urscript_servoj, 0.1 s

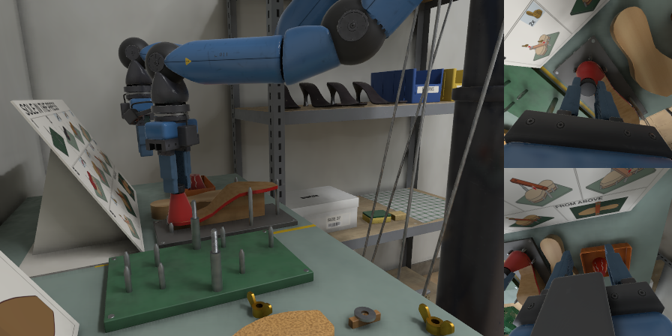R joints 6 34 65 0 -99 -14, 628 -272 959, 0 0 -100, 14 -99 0, 56. L joints -30 34 57 0 -91 167, 559 -59 918, 0 0 -100, -68 -74 0, 26. Torso joints 787. Base. Camera 561 589 1083, -22 -95 -21, -97 23 -3
servoj([0.1036, 0.5893, 1.1366, 0.0032, -1.7282, -0.2413]) # right
rq_move(103) # right
servoj([-0.5192, 0.5976, 0.9932, 0.0021, -1.5930, 2.9171]) # left
rq_move(184) # left
set_torso([0.787])
set_base([0.000, 0.000, 0.0000])

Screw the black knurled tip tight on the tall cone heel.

servoj([0.1035, 0.5897, 1.1356, 0.0032, -1.7278, -0.2413]) # right
servoj([-0.5191, 0.5984, 0.9926, 0.0020, -1.5933, 2.8979]) # left
rq_move(255) # left
